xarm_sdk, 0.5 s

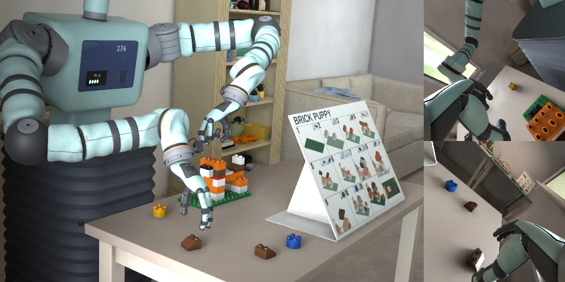R 530 -124 66, 0 -1 -100, 96 -29 0, 73, tips 13 -3 104, 18 82 105, 3 82 105. L 397 99 164, 1 -1 -100, 9 100 -1, 28, tips 13 -12 91, 13 -67 92, 5 -37 62. Base. Camera 1217 -941 467, -61 76 -22, 77 63 5
right.set_servo_cartesian([529.5, -123.8, 66.5, 179.9, 0.3, 73.2])
right.set_gripper_position(765)
right.move_thumb(12.8, -3.3, 104.2)
right.move_index(17.6, 81.9, 105.1)
right.move_middle(3.3, 81.9, 105.4)
left.set_servo_cartesian([396.6, 99.1, 164.3, -179.7, 0.5, 174.9])
left.set_gripper_position(292)
left.move_thumb(12.6, -11.6, 90.9)
left.move_index(13.1, -66.9, 91.9)
left.move_middle(5.1, -36.8, 61.9)
base.move(0.0, 0.0, 0.0)

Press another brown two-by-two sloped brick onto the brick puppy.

right.set_servo_cartesian([529.9, -124.4, 55.4, 179.9, 0.3, 73.2])
right.set_gripper_position(628)
right.move_thumb(12.8, 6.2, 104.2)
right.move_index(17.6, 72.4, 105.0)
right.move_middle(3.3, 73.9, 105.4)
left.set_servo_cartesian([396.3, 99.1, 164.3, -179.7, 0.5, 174.9])
left.move_thumb(12.6, -12.3, 91.0)
left.move_index(13.1, -67.1, 91.9)
left.move_middle(5.1, -37.0, 61.9)
base.move(0.0, -0.1, 0.0)
